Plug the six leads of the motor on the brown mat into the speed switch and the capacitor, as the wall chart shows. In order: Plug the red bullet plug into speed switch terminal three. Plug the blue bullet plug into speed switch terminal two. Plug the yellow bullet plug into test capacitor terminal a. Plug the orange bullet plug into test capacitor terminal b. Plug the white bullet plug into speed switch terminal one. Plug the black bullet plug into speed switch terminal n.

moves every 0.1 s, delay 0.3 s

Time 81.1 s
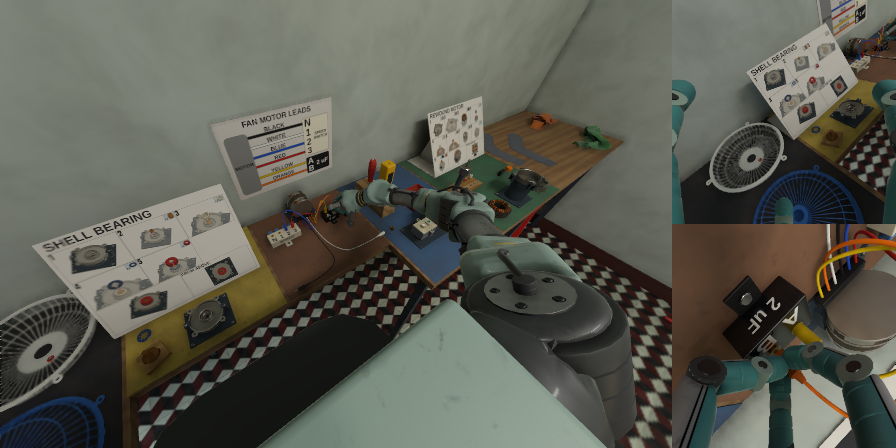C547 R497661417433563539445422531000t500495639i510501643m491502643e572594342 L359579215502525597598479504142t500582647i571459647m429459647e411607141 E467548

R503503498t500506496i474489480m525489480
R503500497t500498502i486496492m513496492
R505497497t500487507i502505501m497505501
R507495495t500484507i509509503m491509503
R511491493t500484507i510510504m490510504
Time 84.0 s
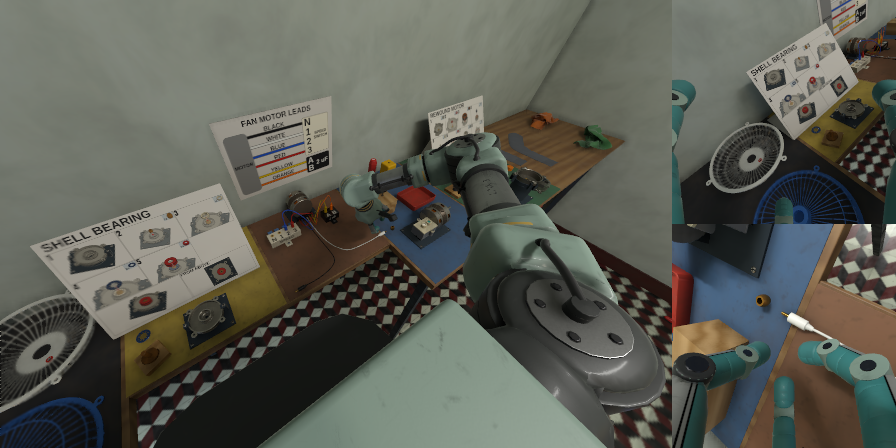C548 R538654388546583533425556463027t500479647i519511647m481511647e566568351 L359578214502525597598479504142t500582647i571459647m429459647e411606140 E467548

R504512500
hold
hold
hold
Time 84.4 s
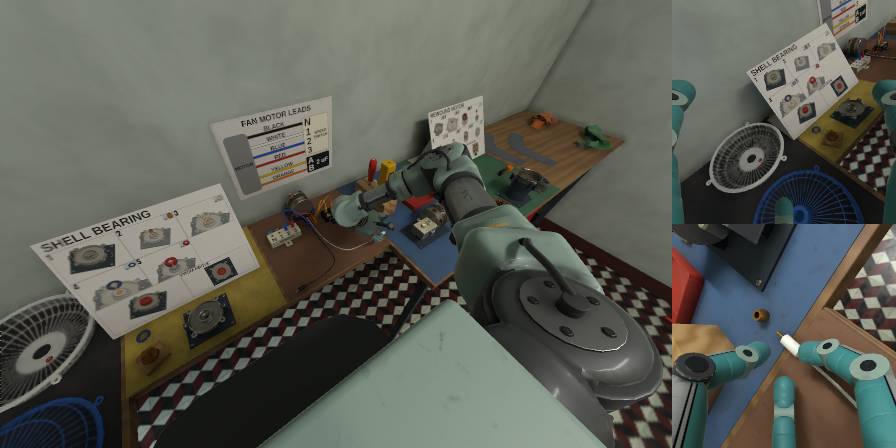C548 R541662387556575537438567459027t500479647i519511647m481511647e560573351 L359578214502525597598479504142t500582647i571459647m429459647e411606140 E467548

hold
R507503504
R512506508
R514510509
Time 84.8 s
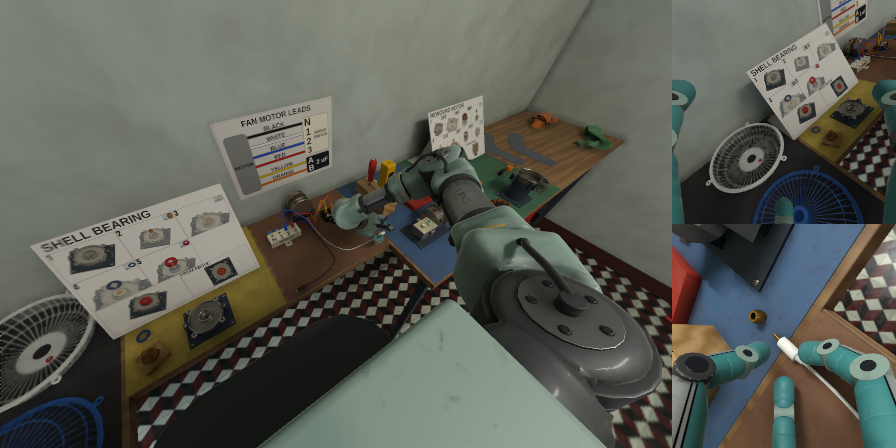C548 R541663387556574537438567458027t500479647i519511647m481511647e560574351 L359578214502525597598479504142t500582647i571459647m429459647e411606140 E467548

R510513506
R505514503
R502514501
R501510500
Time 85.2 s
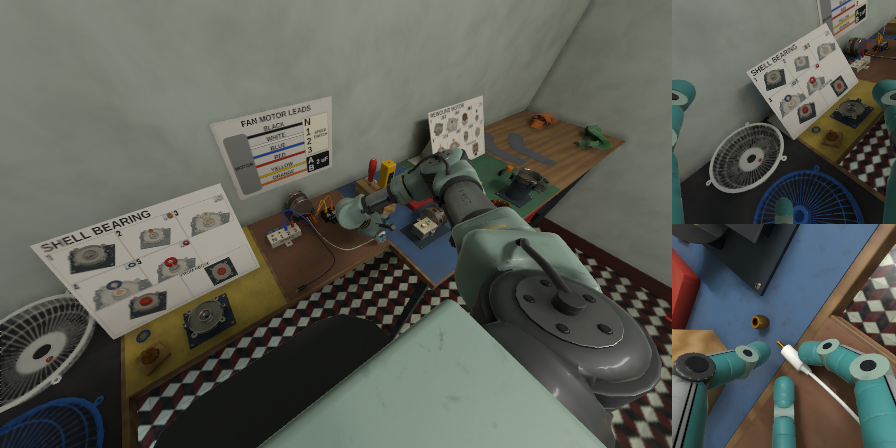C548 R544665389556574537438567458027t500479647i519511647m481511647e562575350 L359578214502525597598479504142t500582647i571459647m429459647e411606140 E467548

hold
R503506500m499504502
Rm499506502
Ri500506502
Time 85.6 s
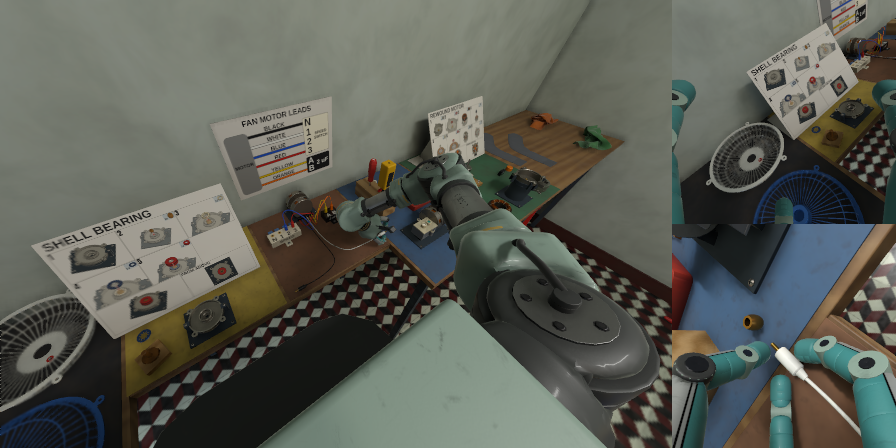C547 R544668390556574537438567459024t500479647i519506645m482506645e561578351 L359579214502525597598479504142t500582647i571459647m429459647e411607141 E467548

Rm498508503
Rt500498500i485497496m515496495
Ri484497495m516495494
R504505500500501500500t500499500i487497496m514496494
Ri496503500m505501499
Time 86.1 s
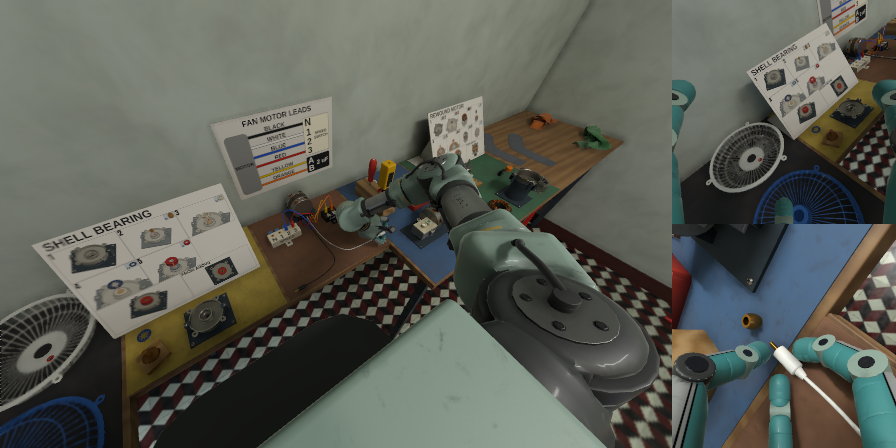C547 R544668390556574537438567459024t500479647i520505645m483506645e561578351 L359578215502525597598479504142t500582647i571459647m429459647e411607141 E467548

Ri497505501m504503500
hold
hold
Ri498505501m503502499
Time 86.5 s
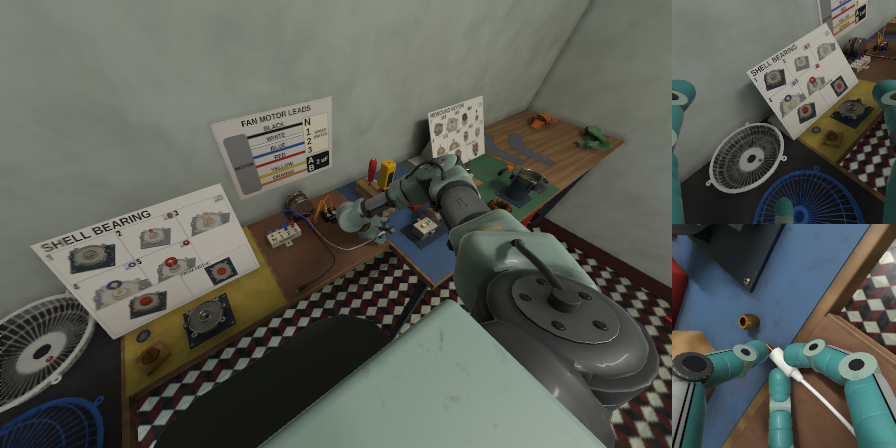C548 R544669390556575537438567459015t500477647i513501643m490502643e560578350 L359578214502525597598479504142t500582647i571459647m429459647e411606141 E467548

Ri499505502
Rm502502500
Rm504501500
Rm507500498
Rm509499497
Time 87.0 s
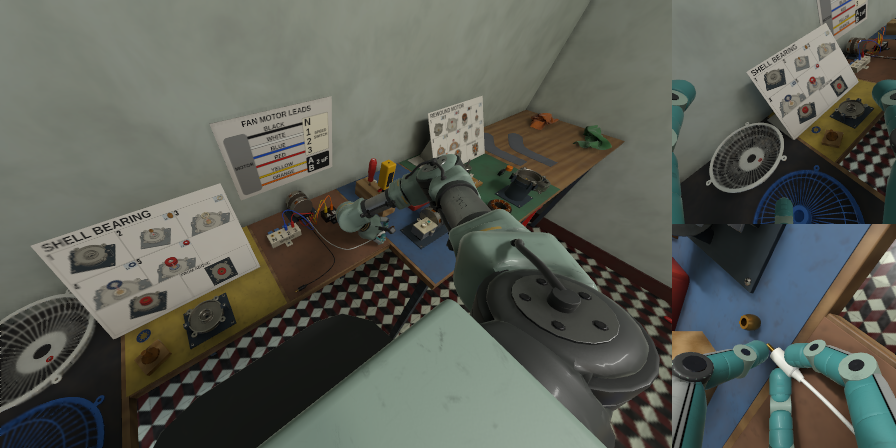C548 R544669390556574537438567459015t500477647i513502644m489503643e560578350 L359578214502525597598479504142t500582647i571459647m429459647e411606141 E467548

Rm510498496
Rt500505500i501506502m496506503
Rt500510500m497505503
Rt500506498i494502499m504502500
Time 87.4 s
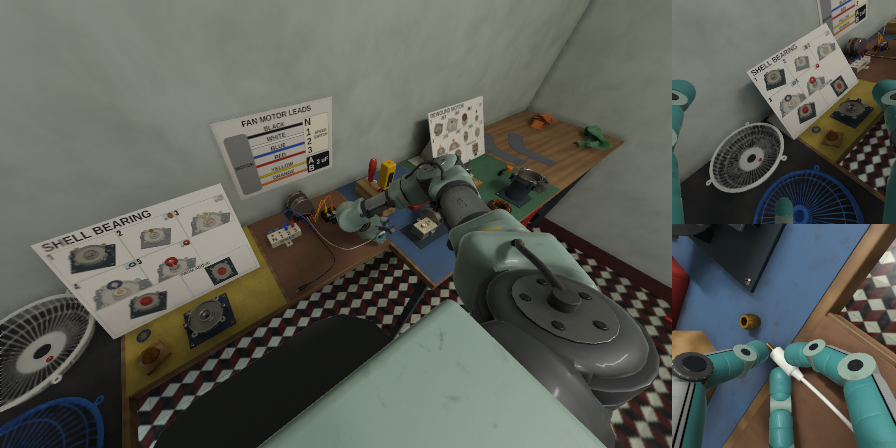C548 R544669390556574537438567459015t500477647i513502645m490502644e560578350 L359578214502525597598479504142t500582647i571459647m429459647e411606141 E467548

Rt500509494i485497493m513496493
Rt500514490i477492486m521491486
Rt500514491i476491484m523491484
R503500499t500510494
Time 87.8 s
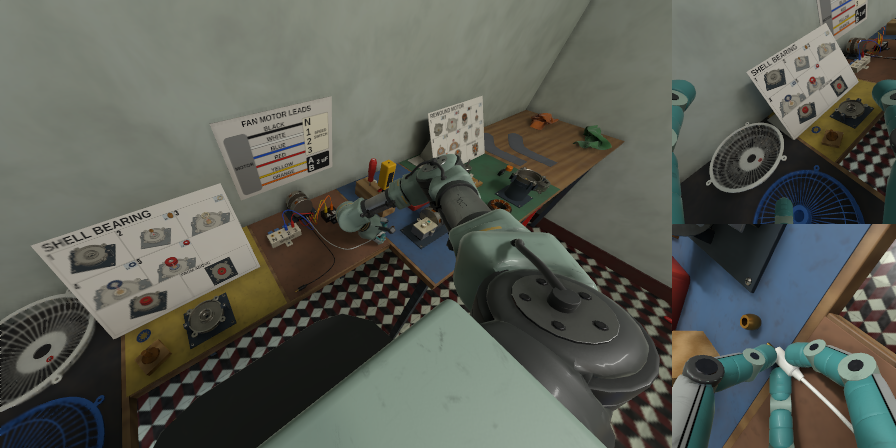C547 R544669390556574537438567459009t500486645i512502645m490502644e560578350 L359578214502525597598479504142t500582647i571459647m429459647e411607141 E467548

R503494499i476493485
R503487499500500501500t500508496
R502474499501502502500t500506497m523494485
R498464497502504505500t500507496i478495486m521493486
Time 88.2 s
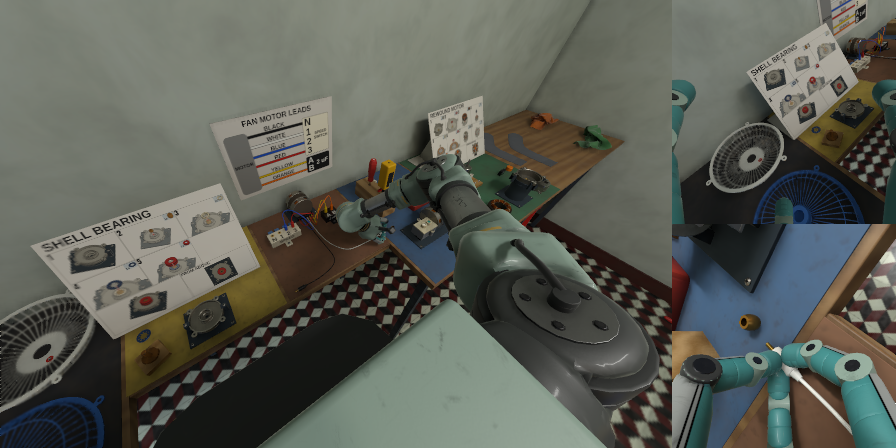C548 R544669390556574537438567459004t500490641i511500644m491500643e561578350 L359578214502525597598479504142t500582647i571459647m429459647e411606141 E467548

R489459492504509510500
R480460486506514515500
R468467479508519520500
R459474473509522522500
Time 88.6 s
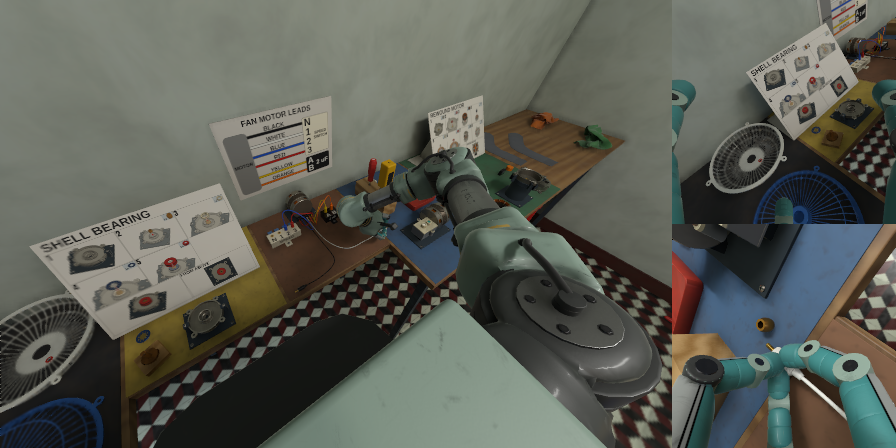C548 R543660389554576536434565463002t500492641i510499643m491500643e565572350 L359578214502525597598479504142t500582647i571459647m429459647e411606140 E467548

R452482468510523523500
R447486465510522523500
R445489463510522523500e480493505
R443491463509521523500e474493506
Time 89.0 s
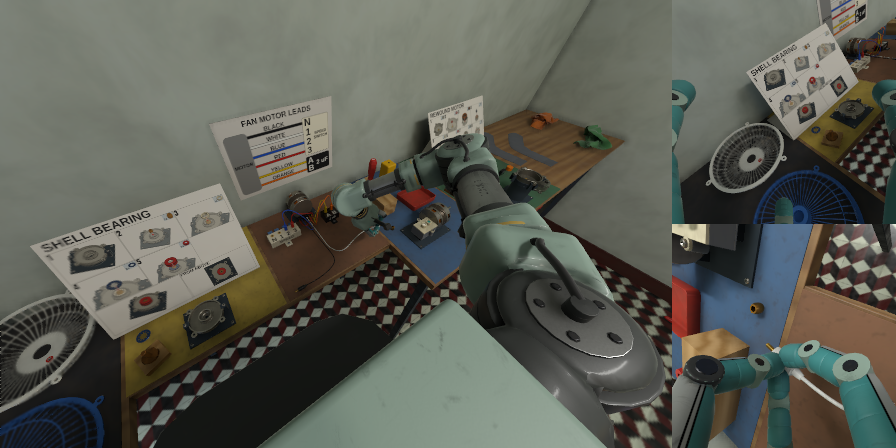C548 R531651381543584533414550485003t500492641i510498643m491500643e566566351 L359578214502525597598479504142t500582647i571459647m429459647e411606140 E467548

R442492464509522523500e471495506
R442495465509521523500
R441495467509522523500
R441495468509522524500
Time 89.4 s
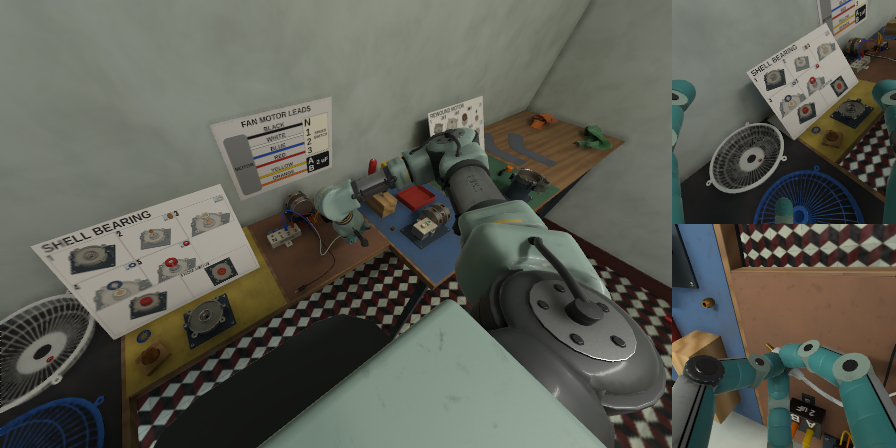C548 R513648370529589534404527511003t500492641i511498643m491500643e559564353 L359578214502525597598479504142t500582647i571459647m429459647e411607140 E467547

R440496471509522524500
R440497474510522524500
R440497480510523525500
R441498487510523525500
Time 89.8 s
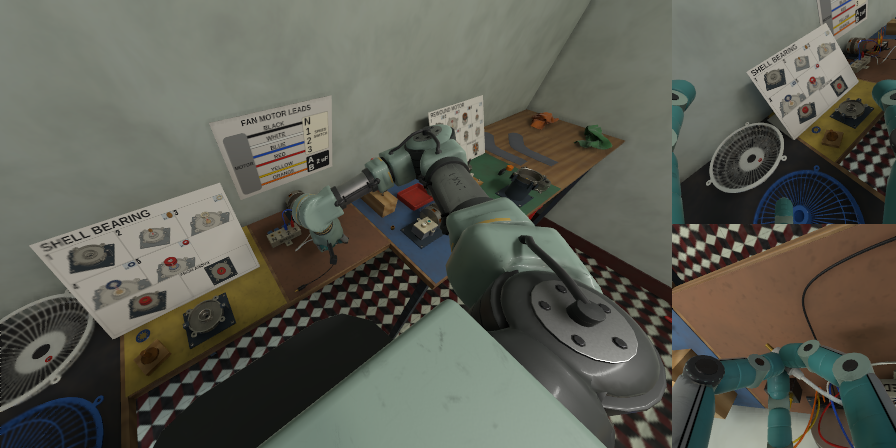C548 R493647360514591538406500535003t500492641i511498643m491500643e547564354 L359578214502525597598479504142t500582647i571459647m429459647e411606140 E467548

R443498497510524526500
R446499507511524526500
R450499520511524527500
R454500531511524526500
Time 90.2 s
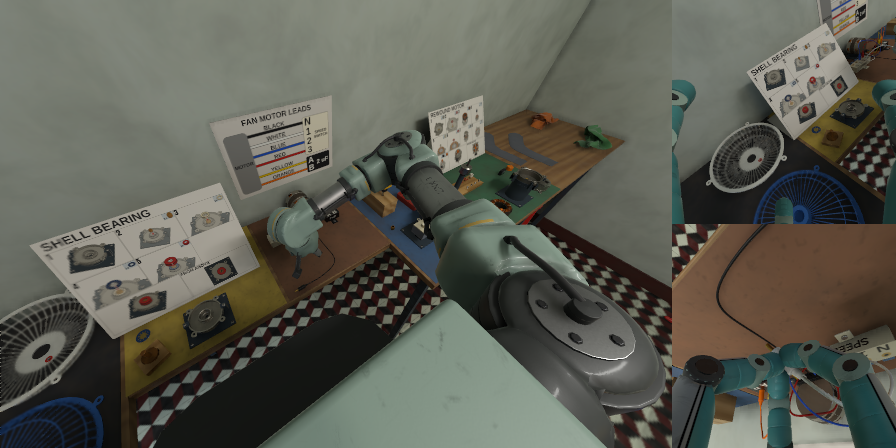C548 R474646355501589547422471555003t500492641i511498643m491500643e534568353 L359578214502525597598479504142t500582647i571459647m429459647e411606141 E467548

R460502543511523526500
R466504550510522524500
R474508552509520522500
R480512549508517520500
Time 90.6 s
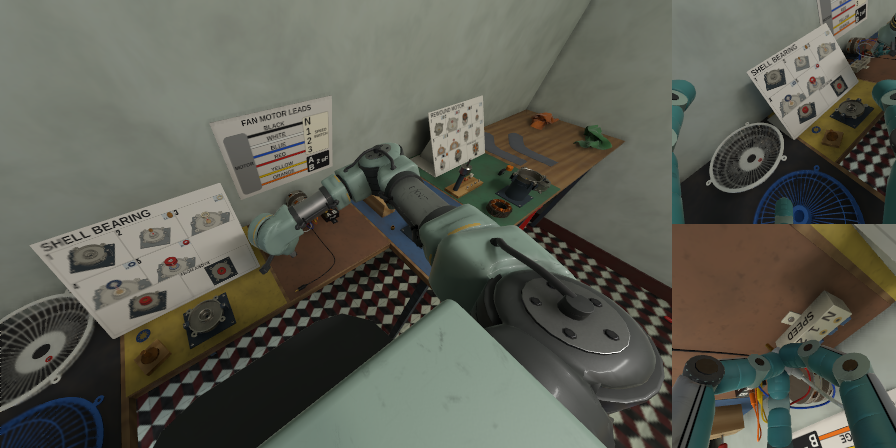C548 R457646363491581558451446568003t500492641i511498643m491500643e526574350 L359578214502525597598479504142t500582647i571459647m429459647e411606141 E467548

R487518538507513515500
R493523527505509510500e491521490
R498518515503505506500e493513493
hold
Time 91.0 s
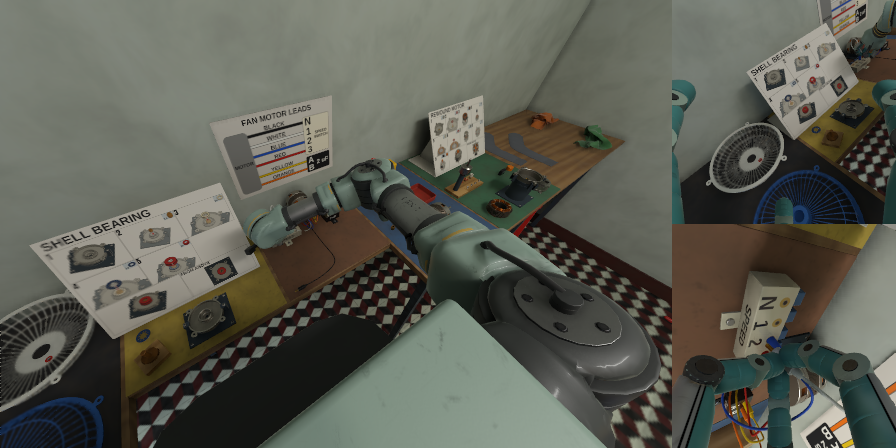C548 R449650379486573567479432570003t500492641i511498643m491500643e523581348 L359578214502525597598479504142t500582647i571459647m429459647e411606140 E467548

hold
hold
hold
hold
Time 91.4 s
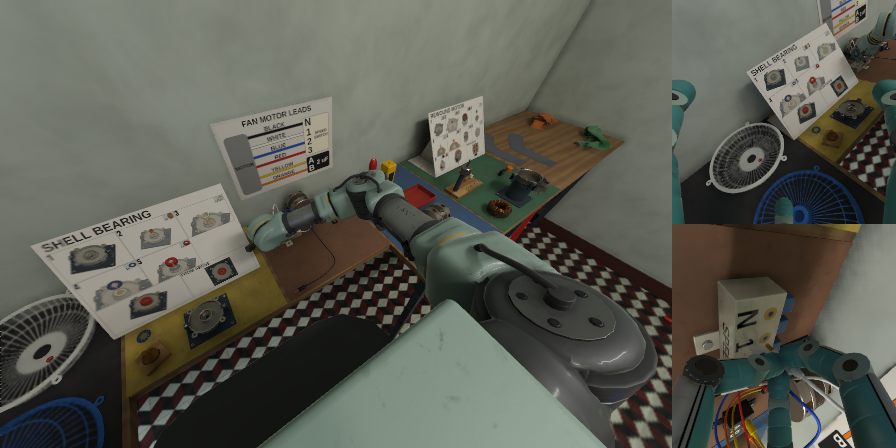C548 R448655383486570570486429569003t500492641i511498643m491500643e521585346 L359579214502525597598479504142t500582647i571459647m429459647e411607140 E467548

hold
hold
R502499501
hold
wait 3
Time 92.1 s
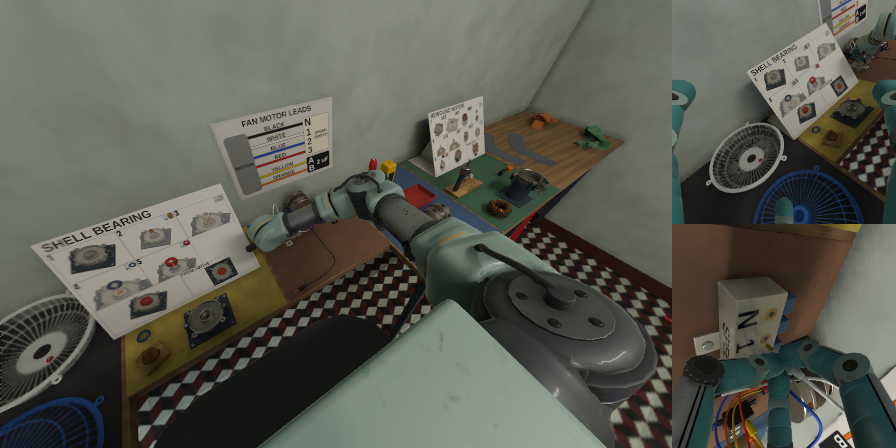C548 R448655383486570570486429569003t500492641i511498643m491500643e521585346 L359579214502525597598479504142t500582647i571459647m429459647e411607140 E467548

R501500498503505506500
R500502496505509510500
R500503496505508511500
R501503498503505507500
R502502501
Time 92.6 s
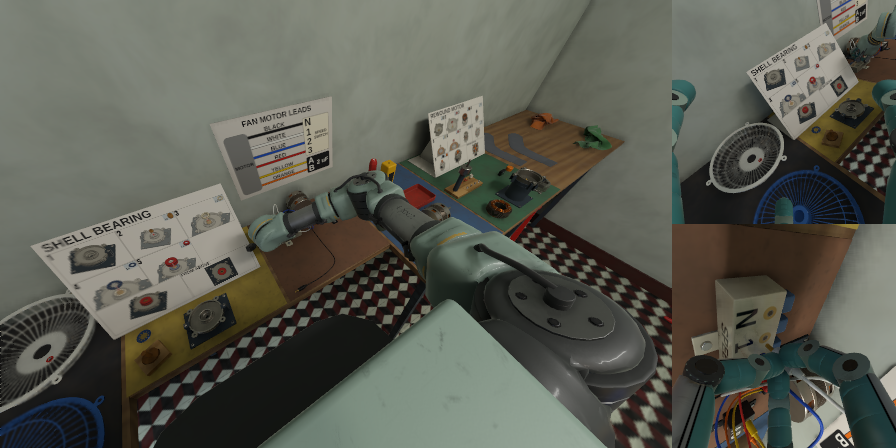C548 R448656383485568572491427568003t500492641i511498643m491500643e521587346 L359578214502525597598479504142t500582647i571459647m429459647e411607140 E467548

R503502502
R502502501
R502502500
R501502500
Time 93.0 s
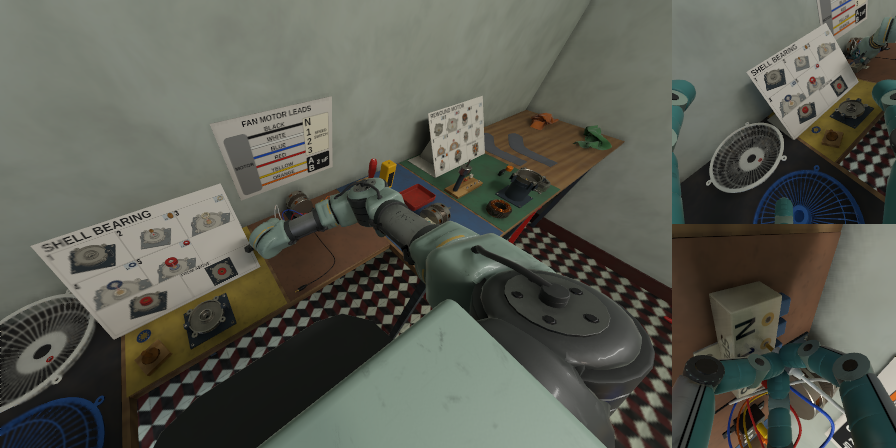C548 R448657383485566574499425566003t500492641i511498643m491500643e522589345 L359579214502525597598479504142t500582647i571459647m429459647e411607141 E467548

hold
hold
hold
R502502499t500509495i474493482m525491482
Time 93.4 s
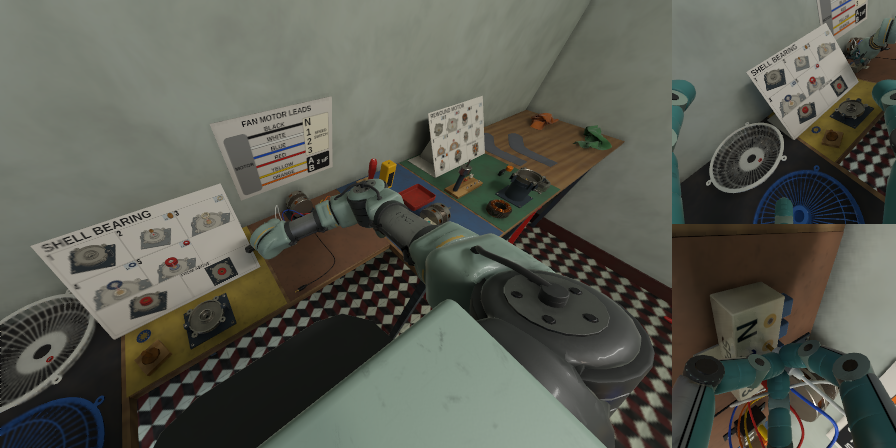C548 R448657383484565574499425566003t500492641i511498643m491500643e522590344 L359579214502525597598479504142t500582647i571459647m429459647e411607141 E467548

R502504499t500512492i471491477m528489477
R502507498t500513491i470491476m529488476
R502509498t500512492
R503510498
R503511498
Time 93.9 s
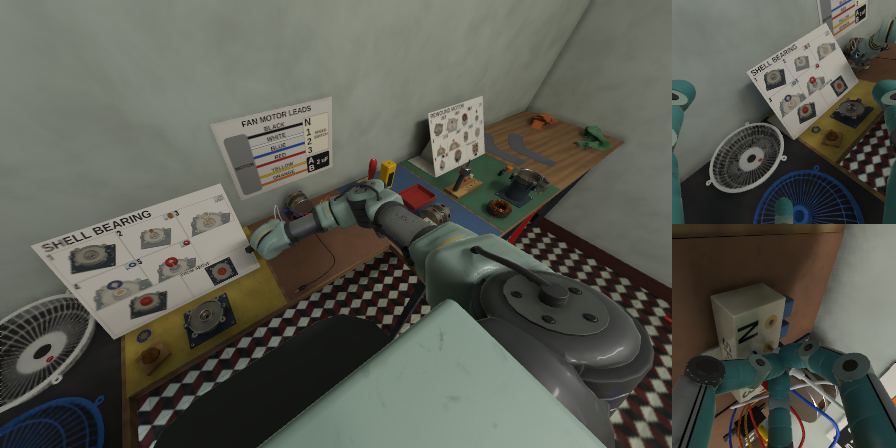C548 R448658383484565574499425566002t500493640i511498643m491500643e521590344 L359579214502525597598479504142t500582647i571459647m429459647e411607141 E467548

R503512497
R503512497
hold
Ri470493477
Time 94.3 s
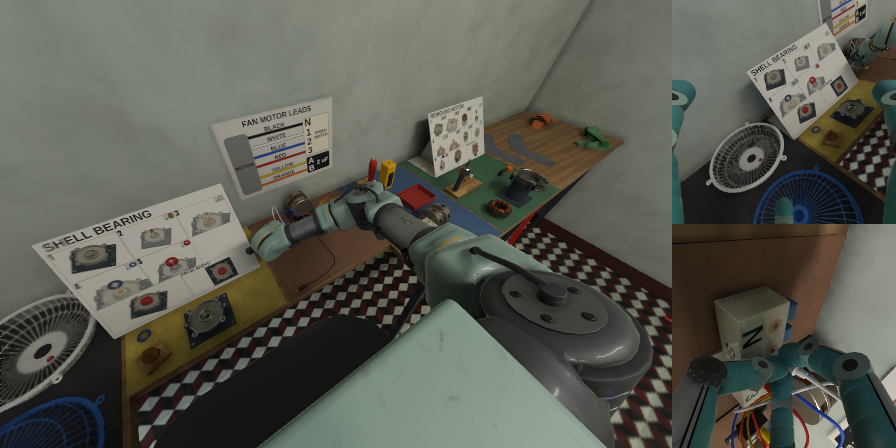C547 R448659384484565575499424565000t500496639i511497643m493503643e521592344 L359579215502525597598479504142t500582647i571459647m429459647e411607141 E467548

R500503499t500507495i471493478
hold
Rt500489509i499510505m493502504
hold
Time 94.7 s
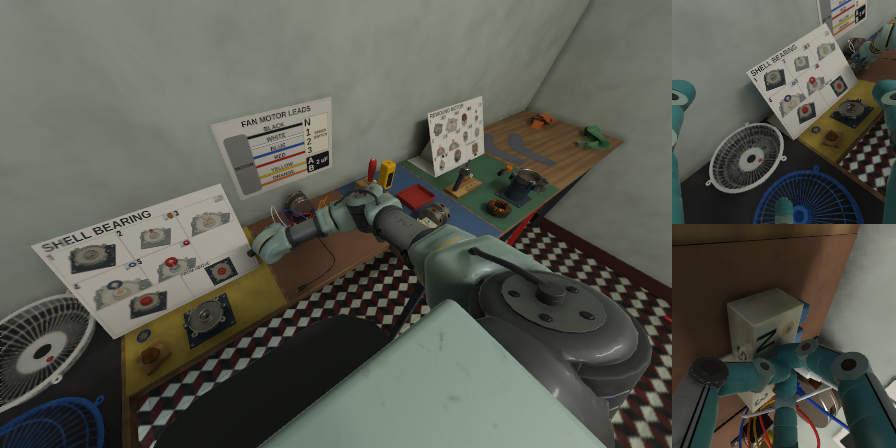C547 R448661383484565574499425566000t500497638i510496642m495505643e521593343 L359578215502525597598479504142t500582647i571459647m429459647e411607141 E467548

R500503500t500490508
Rt500492505i496504500m501499500
R501499500t500502499i482494490m517490490
Rt500511493i471487478m528484479
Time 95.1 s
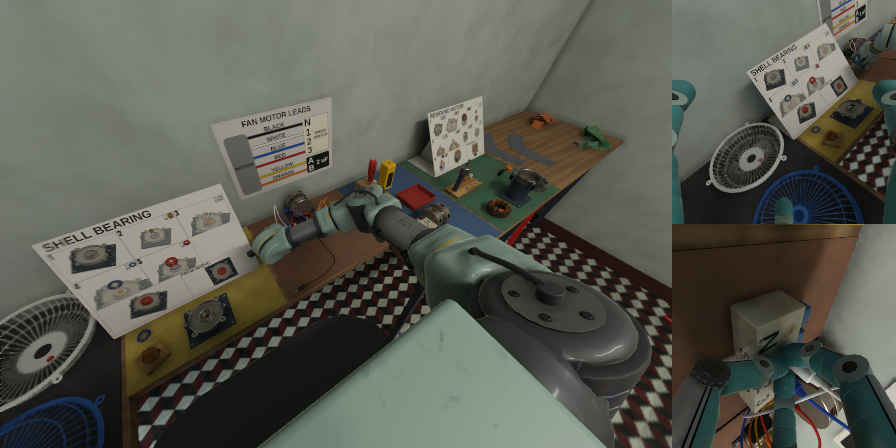C547 R448662383484565574499425566003t500495642i512502647m489506646e521593344 L359579215502525597598479504142t500582647i571459647m429459647e411607141 E467548

Rt500515490i467485472m530483474
hold
R502500499i468488474
Rt500511492i470490476m527485476
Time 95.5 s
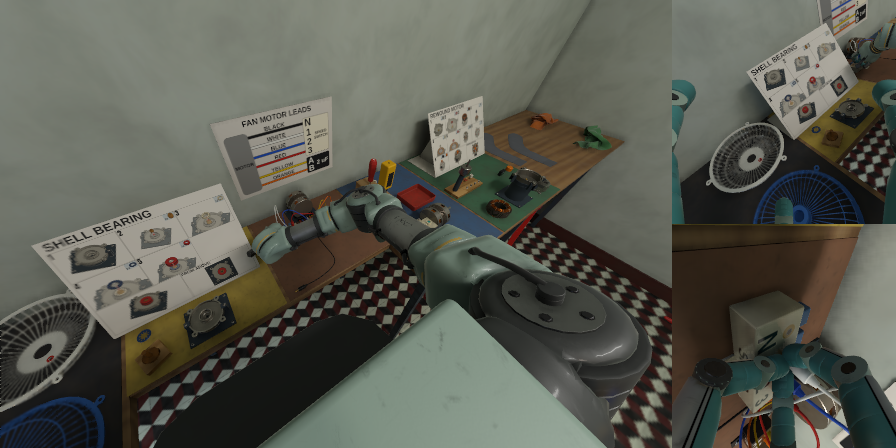C548 R448661382484566574499425566000t500497641i510499645m492504645e521593343 L359579215502525597598479504142t500582647i571459647m429459647e411607141 E467548

Rt500505496i476493484m521489484
Rt500499500i483498491m513493491
Rt500496501i488498494m509496494
R502498499t500493502i494501496m504499496
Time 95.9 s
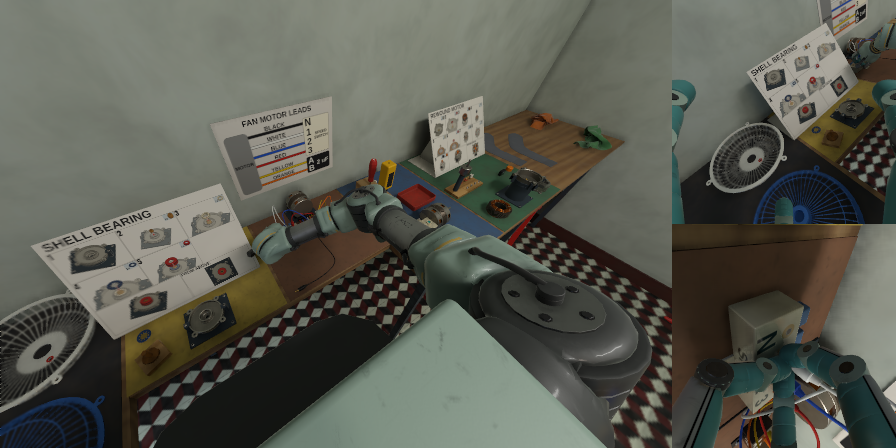C548 R448662382484565574499425566000t500497640i510499645m493504645e521593343 L359578214502525597598479504142t500582647i571459647m429459647e411607141 E467548

R502496498t500487504i503506500m495504500
R502494498t500484505i509509502m490507502
R501492499t500484506i509509503m490507503
R501491499498501501500t500486505i506508502
R501488500495502502500t500488506i502504501m497501501
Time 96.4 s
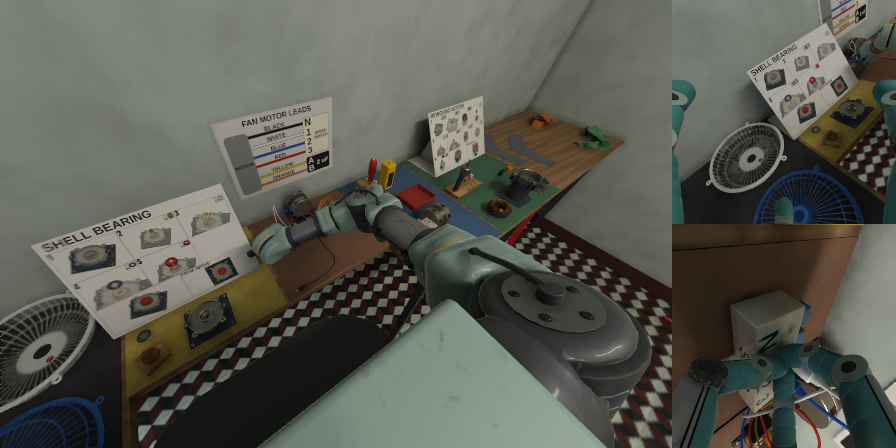C548 R449661382485565574499425566004t500492641i511501645m491506644e522592343 L359579214502525597598479504142t500582647i571459647m429459647e411607141 E467548

R501486502490504503500t500490505i499502500
R500485503485506505500t500492504
R500486505481507506500t500496503
R500488506478509507500t500503500m501500500
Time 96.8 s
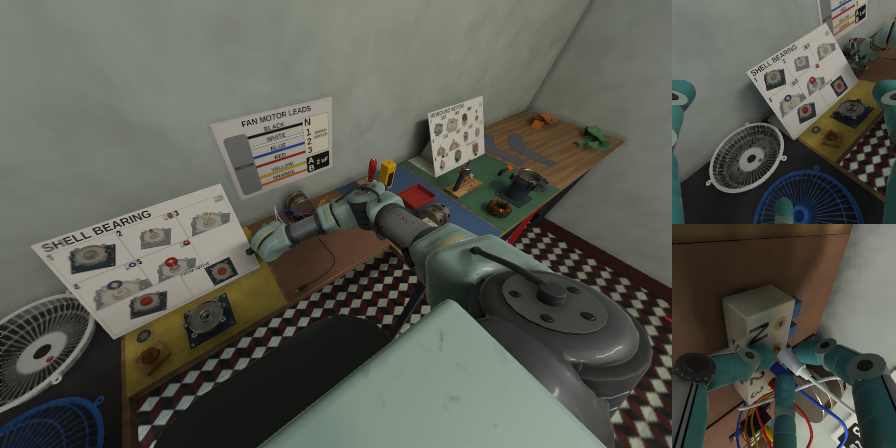C548 R449658382485567572500427568025t500480646i518510647m483511647e523590345 L359579214502525597598479504142t500582647i571459647m429459647e411607141 E467548

R501491506475510508500t500506498i499499499m501499499
R501493506473511509500m501499500e500485506
R501495505472511509500
R501496505472511509500t500502499
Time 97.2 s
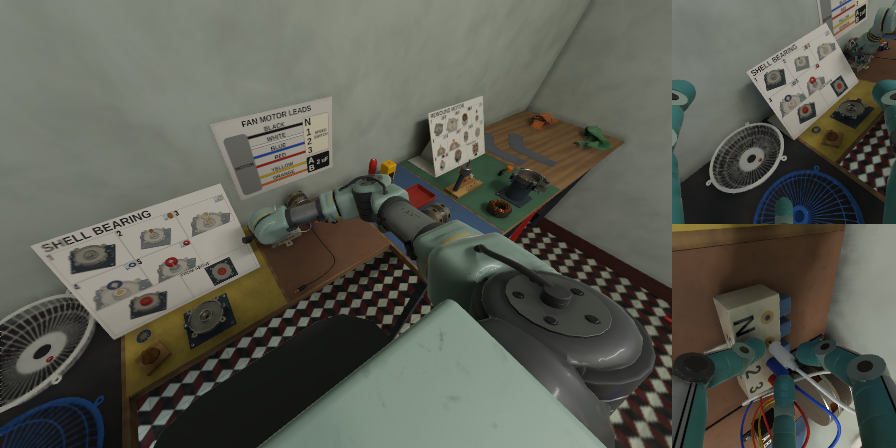C548 R448655383486580558510443581027t500476649i517510647m483510647e524586347 L359578214502525597598479504142t500582647i571459647m429459647e411607140 E467548

R501496505472511509500
R501497505472511508500t500501500
R500497504474512503500
R499498503477513496500
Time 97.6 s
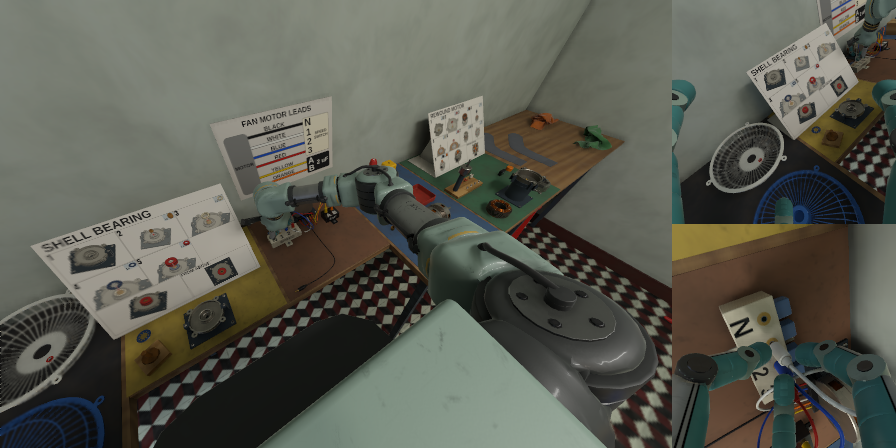C548 R448654384483593534525471592023t500480647i517509646m483510647e525582348 L359578214502525597598479504142t500582647i571459647m429459647e411607140 E467548

R498498502481512492500
R499498501484511491500
R500498500490507494500
hold
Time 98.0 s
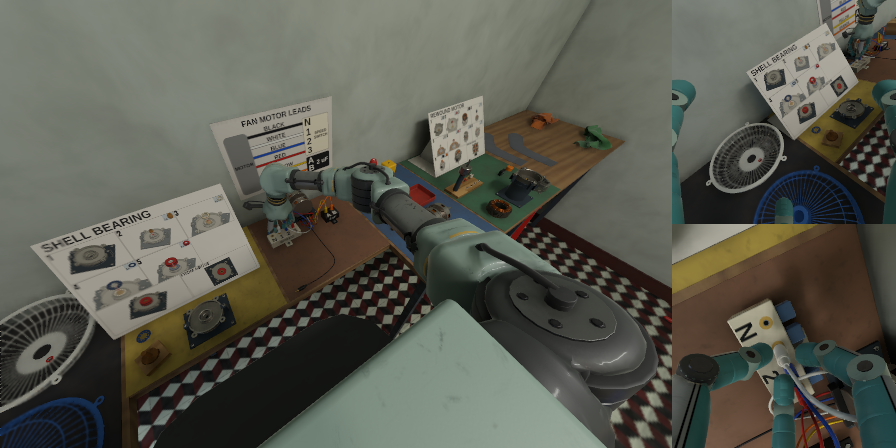C548 R448654385484598509538498592022t500481647i517509646m483510647e515581345 L359578214502525597598479504142t500582647i571459647m429459647e411607140 E467548

R503498499
hold
hold
hold
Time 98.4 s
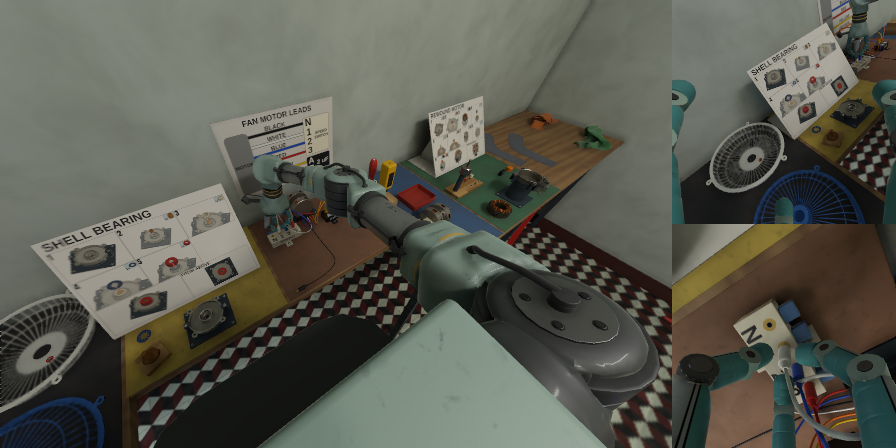C548 R448654385491600498545505589022t500481647i517509646m483510647e507580342 L359579214502525597598479504142t500582647i571459647m429459647e412607140 E467548

hold
hold
R502499498
hold
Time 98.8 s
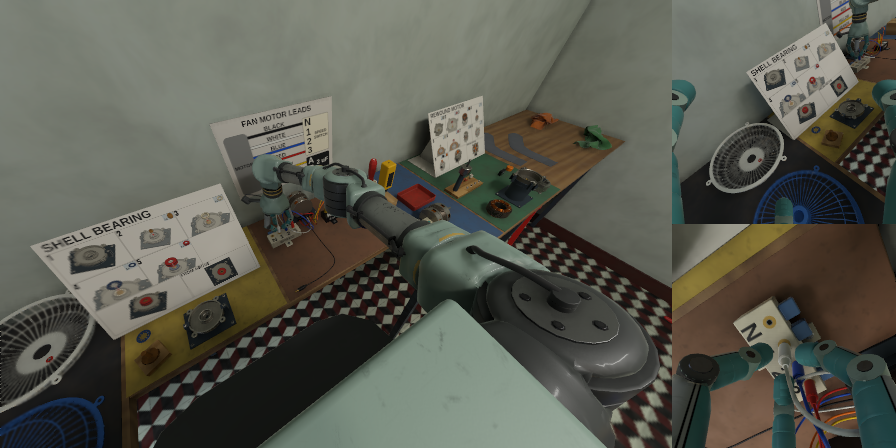C548 R448654385492600498545505589022t500481647i517509646m483510647e506580342 L359578214502525597598479504142t500582647i571459647m429459647e411607140 E467548

R502499498
hold
hold
R501498498t500505500i496498501m505497500
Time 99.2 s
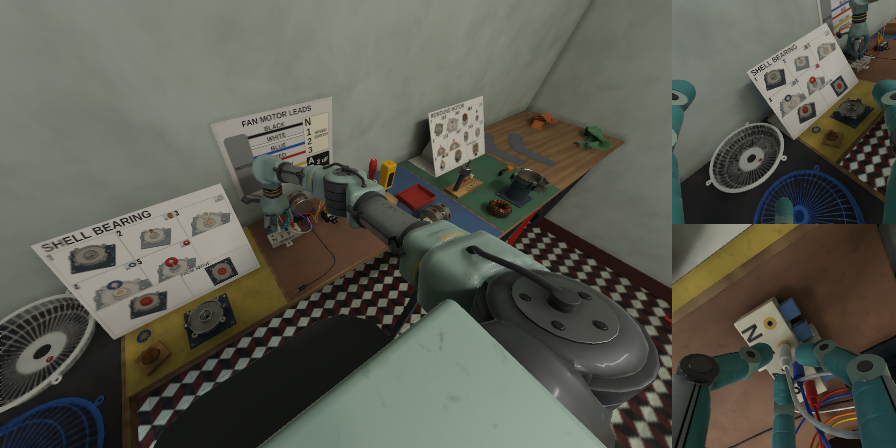C548 R448654385492600499546505589022t500481647i517509646m483510647e507580342 L359578214502525597598479504142t500582647i571459647m429459647e412607140 E467548

R501498497
Rt500506500i496498500m505497500
Rt500506500i494497500m505497500
Rt500505500i495497500m505497500
Rt500506500i495497500m505497500
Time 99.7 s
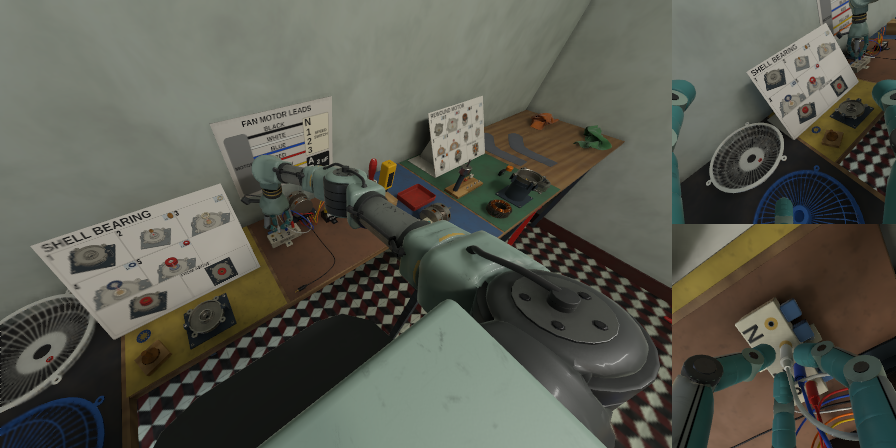C548 R448654384492600499545505589015t500485647i514508647m487507647e507580342 L359579214502525597598479504142t500582647i571459647m429459647e412607140 E467548

Rt500506499i498499499m501499499
Rt500502499i496498498m504498498
R502501499t500506496i488494493m512494493
R501503499t500512492i480489486m521489486
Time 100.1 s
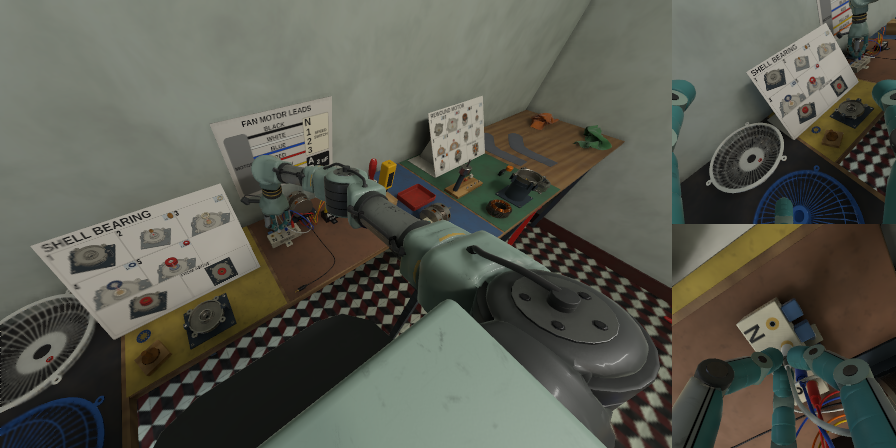C548 R448654384492600499545505589004t500492647i510505648m491505648e507580342 L359578214502525597598479504142t500582647i571459647m429459647e411607140 E467548

R502505499t500518489i474486481m526486481
R501508499i475487482
R501510498
R501512498
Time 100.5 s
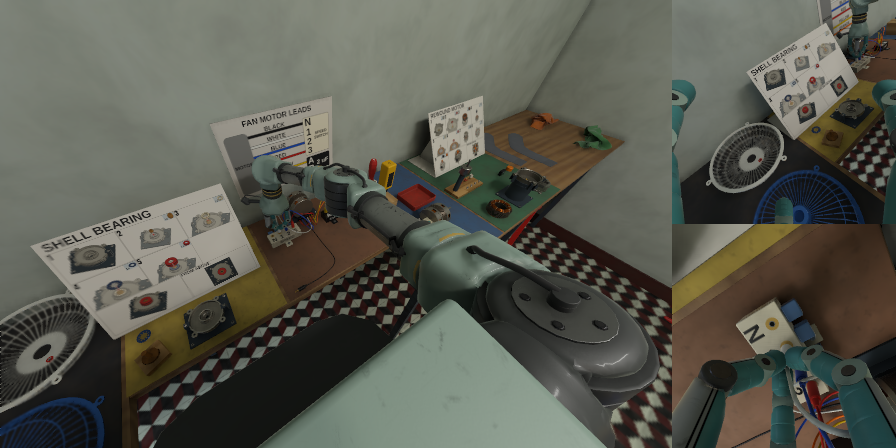C548 R448654385492600499546505589000t500494645i509503646m492503647e507580342 L359578214502525597598479504142t500582647i571459647m429459647e411607140 E467548

R501514497
R501515497
hold
hold
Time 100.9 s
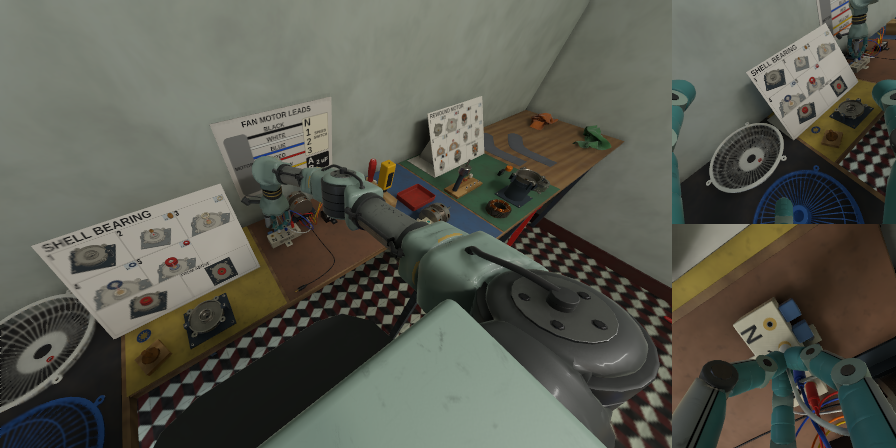C547 R447655386491600499546504589000t500495645i509503646m492504646e505581342 L359579215502525597598479504142t500582647i571459647m429459647e411607141 E467548

R502510498
hold
hold
R502506498t500513491i478489485m522488484
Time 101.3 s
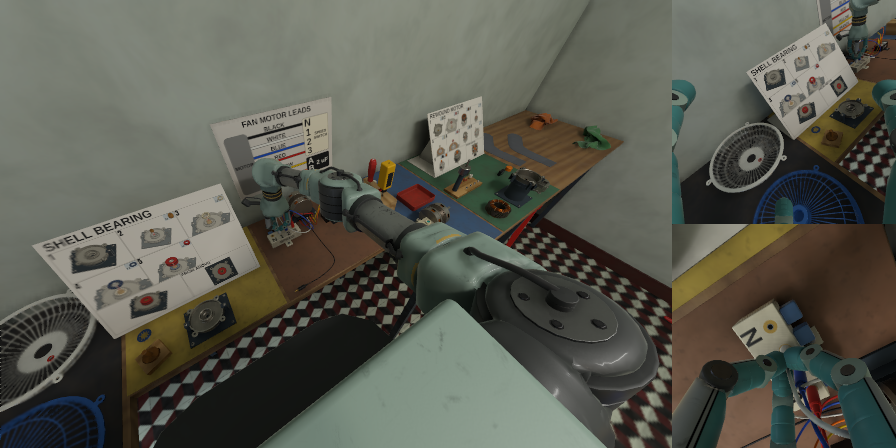C547 R447656386492600499545504589000t500495645i509503646m492504647e504581342 L359579215502525597598479504142t500582647i571459647m429459647e411607142 E467548

R502502498t500503496i489496493m511495492
R502499498t500491500i503504499m497503498
R502496498t500487502i508507501m492506501
R502492496t500486502i509508501m491507501
R503489494499500501500t500492502i507506502m491507502
R504485485497503503500t500498501i503502501m497503501
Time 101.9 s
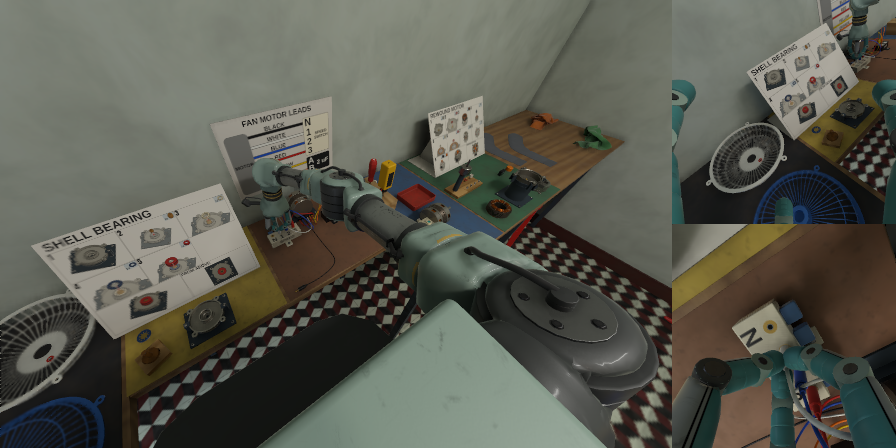C548 R448656384492600499546505589008t500488645i511505645m489505645e506581341 L359578214502525597598479504142t500582647i571459647m429459647e411607140 E467548

R508484474493505505500t500501500m500500501
R514483462489509508500i499499500m501499500
R523484452486511510500
R532486445484513512500e575504515
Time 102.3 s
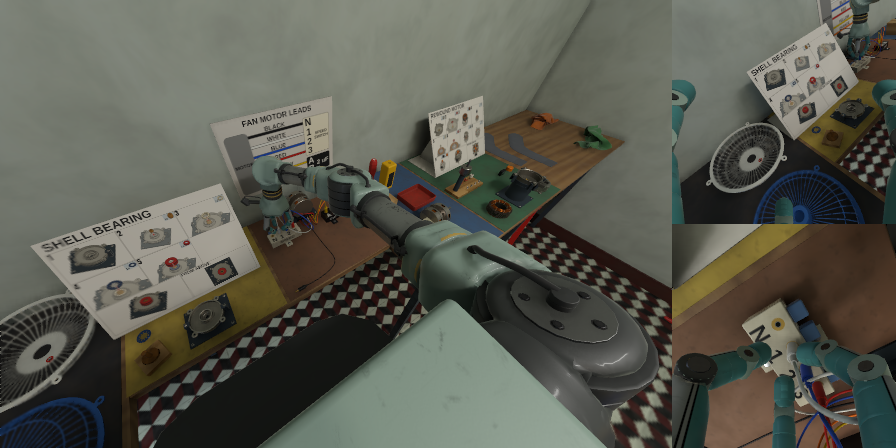C548 R448653381490599496547508588025t500480647i518510647m482511647e512581345 L359578214502525597598479504142t500582647i571459647m429459647e412607140 E467548

R539490440482514513500
R544496438480515514500
R546501438479515514500
R547507440479516514500
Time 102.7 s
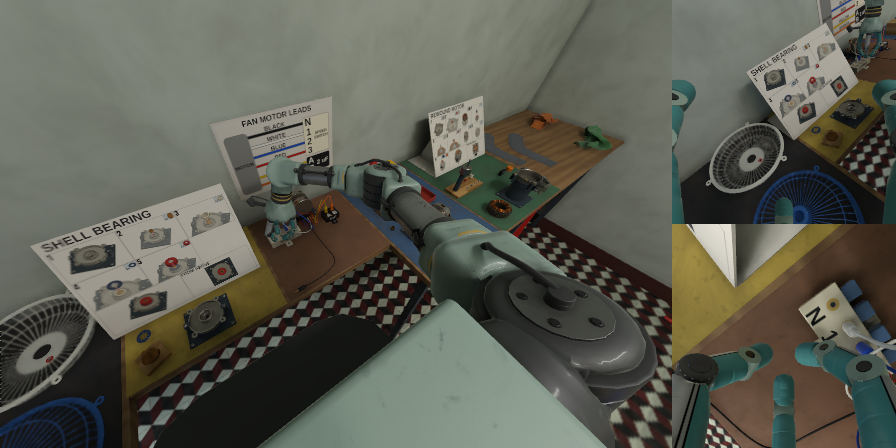C548 R456649365477596484556527578022t500481646i517509647m483510647e535582350 L359579214502525597598479504142t500582647i571459647m429459647e411607140 E467548

R546511443479516514500
R542520451481515514500
R535527462483513512500
R522533474488509509500
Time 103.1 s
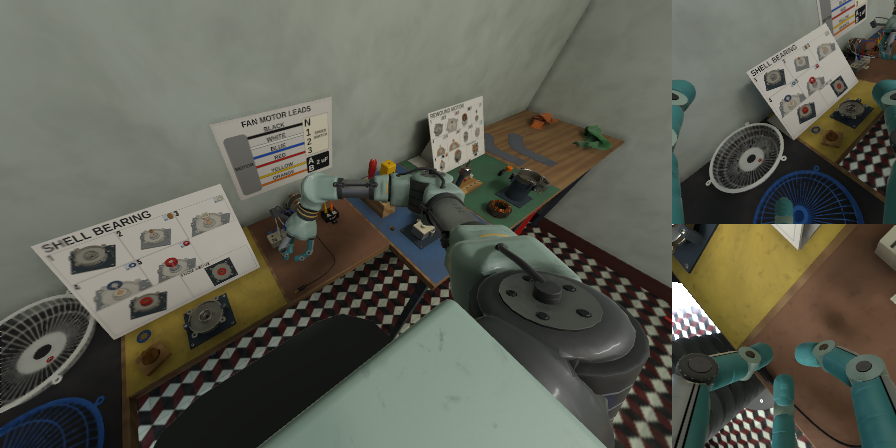C548 R469650346459586469562551560022t500481646i517509647m483510647e561588347 L359579214502525597598479504142t500582647i571459647m429459647e411607140 E467548

R509533485492505505500
R501525492
R499514496499501501500
hold
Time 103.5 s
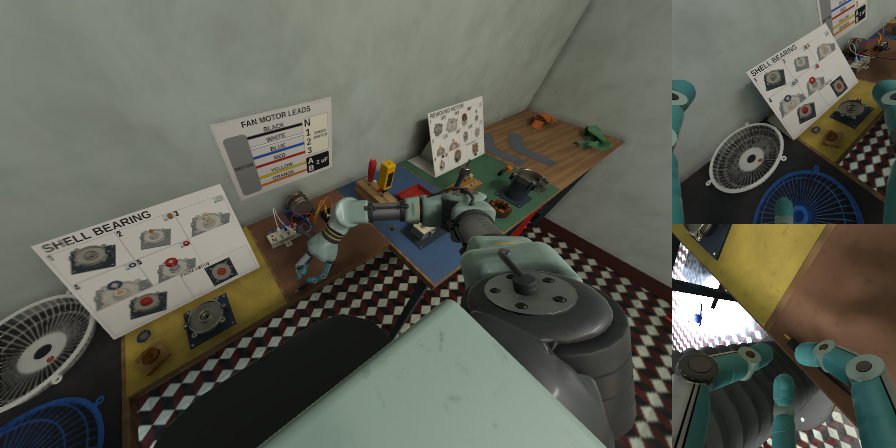C548 R477659335446575463562566543022t500481646i517509647m483510647e574595340 L359579214502525597598479504142t500582647i571459647m429459647e411607141 E467548

hold
hold
hold
hold
